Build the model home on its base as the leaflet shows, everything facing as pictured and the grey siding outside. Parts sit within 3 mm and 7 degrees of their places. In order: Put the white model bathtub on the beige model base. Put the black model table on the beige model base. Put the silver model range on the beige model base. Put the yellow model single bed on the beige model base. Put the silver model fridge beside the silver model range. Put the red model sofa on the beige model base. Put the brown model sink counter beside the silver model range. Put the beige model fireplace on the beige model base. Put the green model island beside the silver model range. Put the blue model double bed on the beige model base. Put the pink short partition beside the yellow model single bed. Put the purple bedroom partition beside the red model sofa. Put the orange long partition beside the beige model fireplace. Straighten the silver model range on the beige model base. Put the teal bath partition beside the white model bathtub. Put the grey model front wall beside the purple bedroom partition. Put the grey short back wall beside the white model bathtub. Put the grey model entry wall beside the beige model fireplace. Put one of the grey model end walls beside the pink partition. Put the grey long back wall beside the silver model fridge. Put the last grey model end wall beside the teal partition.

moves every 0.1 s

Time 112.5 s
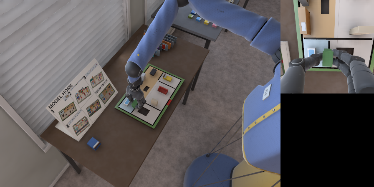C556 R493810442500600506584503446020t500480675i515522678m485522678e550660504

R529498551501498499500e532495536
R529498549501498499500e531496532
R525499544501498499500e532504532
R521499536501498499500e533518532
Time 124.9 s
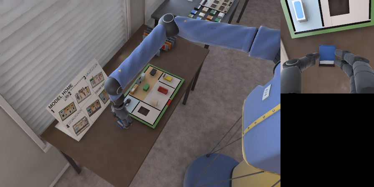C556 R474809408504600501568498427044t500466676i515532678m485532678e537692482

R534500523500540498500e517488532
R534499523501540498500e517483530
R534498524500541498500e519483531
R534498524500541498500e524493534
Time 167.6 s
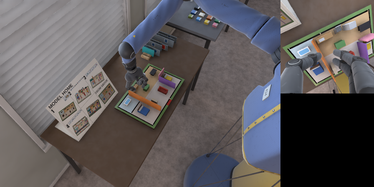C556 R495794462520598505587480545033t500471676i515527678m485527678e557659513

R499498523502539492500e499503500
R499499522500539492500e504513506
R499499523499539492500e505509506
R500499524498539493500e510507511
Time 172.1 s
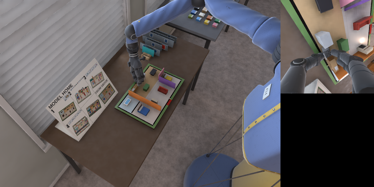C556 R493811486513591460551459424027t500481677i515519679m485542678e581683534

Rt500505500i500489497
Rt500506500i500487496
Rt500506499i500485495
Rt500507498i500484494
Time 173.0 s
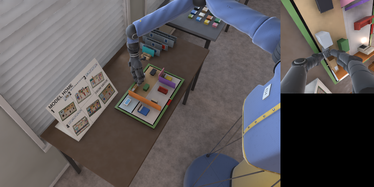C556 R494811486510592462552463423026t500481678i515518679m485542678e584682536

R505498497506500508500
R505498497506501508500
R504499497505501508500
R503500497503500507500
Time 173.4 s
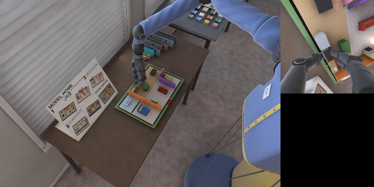C556 R495811485498595470556476420026t500481678i515518679m485542678e592681541

R502500498502500504500
hold
R501500499
R501500499
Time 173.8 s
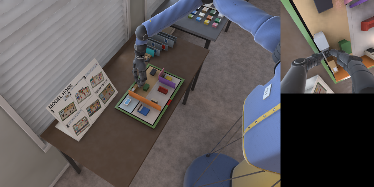C556 R495811485495596471556479420026t500481678i515518679m485542678e594682542

hold
hold
Rt500486499i500511500
Rt500489497i500509498
Rt500491496
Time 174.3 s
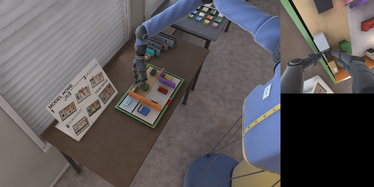C556 R495811485495596471556479420039t500472676i515524678m485542678e594682542

Rt500493499i500507500
Rt500498501i500502501
Rt500501502
hold
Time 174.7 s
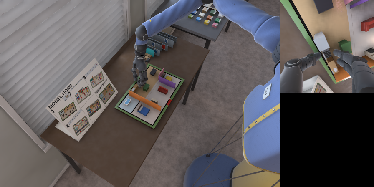C556 R495811485495596471556479420043t500470676i515527678m485542678e594682542

Rt500503500i500499500
hold
Rt500501500
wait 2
R501494498
R501489498
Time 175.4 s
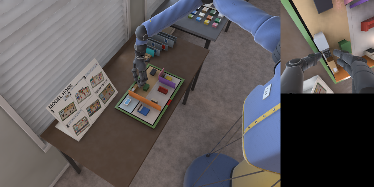C556 R495811485495596471556479420040t500472677i515527678m485542678e594682542

R501485499
R501484499
R500482499
R500482499
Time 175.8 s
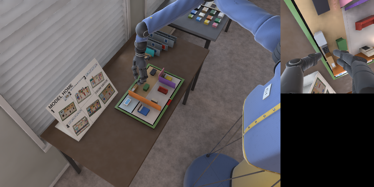C556 R495804485495596471556479420040t500472677i515527678m485542678e595679543

R500486499
R501492498
R501496498
R500498499
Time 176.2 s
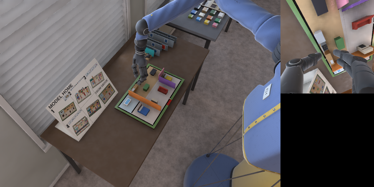C556 R495801485495596471556479420040t500472677i515527678m485542678e596677543

hold
hold
R503495506501503500500t500504500i500496500m500496500
R505493514502506500500t500512500i500488500m500488500e507496505
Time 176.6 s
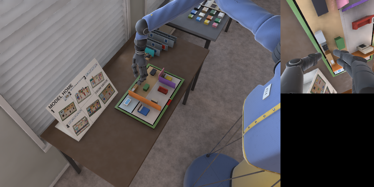C556 R495800486494596472555479419039t500473677i515526678m485542678e597677544

R507493523502510500500t500511500e514496507
R509494533503515499500t500505500i500495500m500488500e518500509
R512495545504519497500t500503500i500497500m500488500e520500509
R513496552504522497500i500498500m500488500e523501509
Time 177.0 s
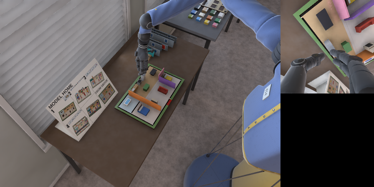C556 R499798502491597478536482408018t500482677i515517678m485528678e605675548

R513496556504525497500i500498500m500488500e521499509
R514497558504525496500t500503499i500497499m500500499
R514498558504525495500t500507497i500494498m500498498
R513498558504525495500t500501500i500499500m500499500
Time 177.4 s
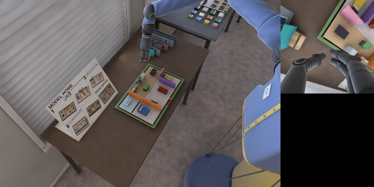C556 R504798528490599486497486401009t500486676i515513677m485520677e615675552

R513498556503524495500t500502499i500498499m500495500e506501501
R513498554503524495500t500504499i500497499m500493499e502501500
R511497547502520496500t500497501i500503501m500497501e498501500
R509498537502516497500m500499501
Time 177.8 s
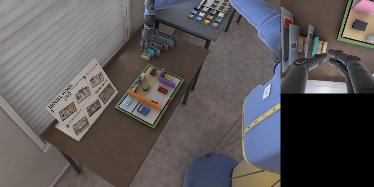C556 R508798553493599492463490408001t500489675i515511677m485514677e618675552

R506498526502512497500
R504498516501508498500
R502498507
hold
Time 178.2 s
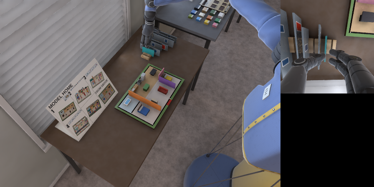C556 R510798562495600493450492414009t500484676i515515678m485515678e617675552

R501498499501500500500
hold
hold
hold
hold
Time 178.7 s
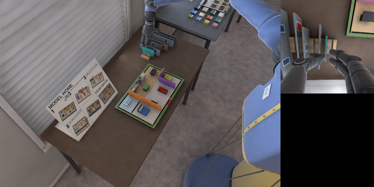C556 R510798562495600494450492414009t500484676i515515678m485515678e617675552

R501501499500500499500
R502505499
R502510499
R502512500499500499500
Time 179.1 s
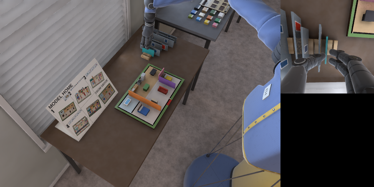C556 R511802562496600494450493414009t500484676i515515678m485515678e616677552

R501509500
R501505499
R501504498
R501504498
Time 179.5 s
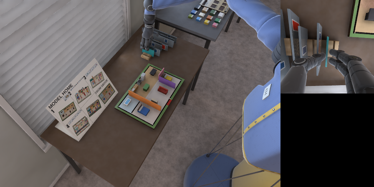C556 R511805562497600493450492414009t500484676i515515678m485515678e614678551

R500504498
R500503497t500499500
R500501497
R499500497
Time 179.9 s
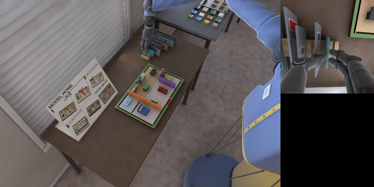C556 R510807561497600493450492414009t500484676i515515678m485515678e614679551

hold
Rt500499501
hold
Rt500499501
hold
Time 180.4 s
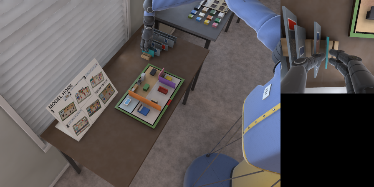C556 R510807561497600493450492414009t500483677i515515678m485515678e613680551

Rt500499500
hold
Rt500502500i500498500m500498500
Rt500505500i500495500m500495500
Rt500505500m500495500
Rt500506500i500495500m500495500
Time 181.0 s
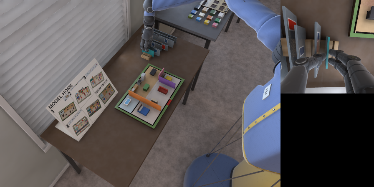C556 R510807561497600493450492414004t500486677i515512679m485512678e614680551

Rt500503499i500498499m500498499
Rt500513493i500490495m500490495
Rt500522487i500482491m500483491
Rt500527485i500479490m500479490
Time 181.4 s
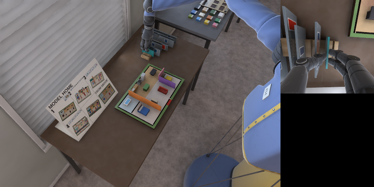C556 R510807561497600493450492414000t500488676i515511678m485511678e613680551

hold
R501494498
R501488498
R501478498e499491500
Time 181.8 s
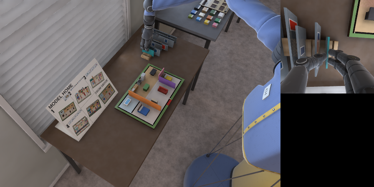C556 R510805561497600493450492414000t500489676i515511678m485511678e614679551

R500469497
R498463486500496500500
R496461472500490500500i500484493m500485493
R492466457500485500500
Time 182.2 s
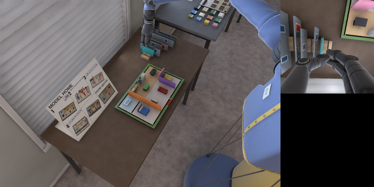C556 R509790555496600493457492410000t500497673i515505676m485505675e617672552

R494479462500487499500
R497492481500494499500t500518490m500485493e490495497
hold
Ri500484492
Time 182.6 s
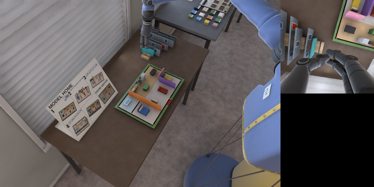C556 R508785546498600493467493406000t500497673i515505676m485505676e615669551

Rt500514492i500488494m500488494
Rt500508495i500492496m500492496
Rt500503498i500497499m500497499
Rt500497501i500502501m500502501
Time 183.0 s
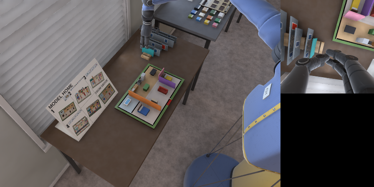C556 R508785546498600493467493406000t500496673i515505676m485505676e615669551

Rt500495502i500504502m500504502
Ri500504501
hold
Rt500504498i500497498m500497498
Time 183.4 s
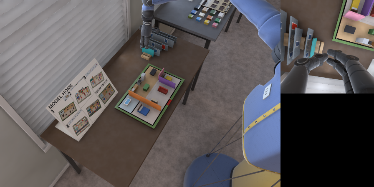C556 R508785546498600493467493406000t500491675i515509678m485509678e614669551

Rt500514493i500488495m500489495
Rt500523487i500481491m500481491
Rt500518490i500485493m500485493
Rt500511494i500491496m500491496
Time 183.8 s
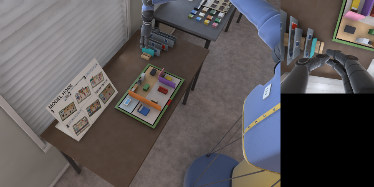C556 R508785546498600493467493406000t500496673i515505676m485505676e615669551

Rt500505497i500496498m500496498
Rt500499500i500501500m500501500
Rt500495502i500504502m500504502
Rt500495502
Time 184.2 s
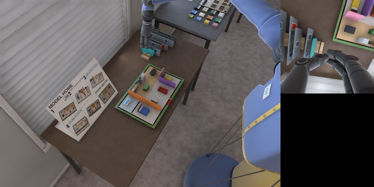C556 R508785546498600493467493406000t500493674i515507677m485507677e615669551

Rm500503501
Rt500504499i500497499m500497499
R502498502500501500500t500504498i500497498m500497498
R503498507500503500500t500499500i500501500m500501500
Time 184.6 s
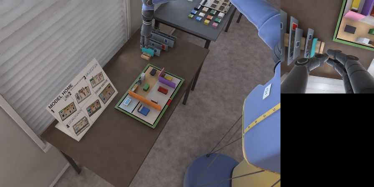C556 R508785547498600493466493406000t500493674i515507677m485507677e615669552

R504498513500505500500t500491502i500507501m500507501
R505498520501508500500t500490502i500509501m500508501
R506504525501509501500i500507501
R506515526500510501500
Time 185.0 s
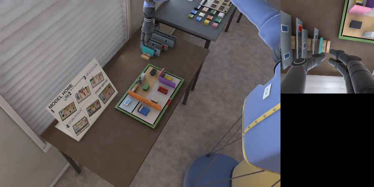C556 R509787557496600493455492411009t500483676i515515678m485515678e617670552

R505523520500508500500t500500501i500501500
R503524510501504500500
R501521503
R501514499e494507498
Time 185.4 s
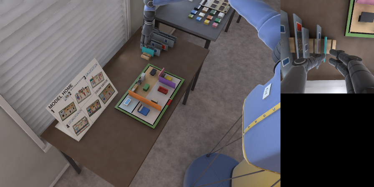C556 R510798561496600494450493414009t500484677i515515678m485515678e616675552

R502508498e495502498
Re496503499
R501499499
hold
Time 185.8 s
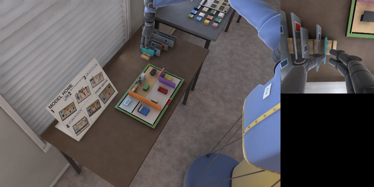C556 R510800561496600494450493414009t500484677i515515678m485515678e616676552

hold
hold
hold
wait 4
R502502501
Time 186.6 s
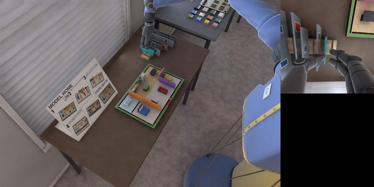C556 R510800561496600494450493414009t500484677i515515678m485515678e616676552

R504507503
R503509502
R501508500500500500500
R501506498
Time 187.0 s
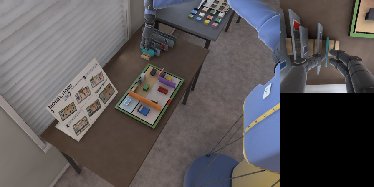C556 R511804563496600494450493414009t500484677i515515678m485515678e615678552

R501504498
R501503498500500500500t500499500
R500503497
R499502496
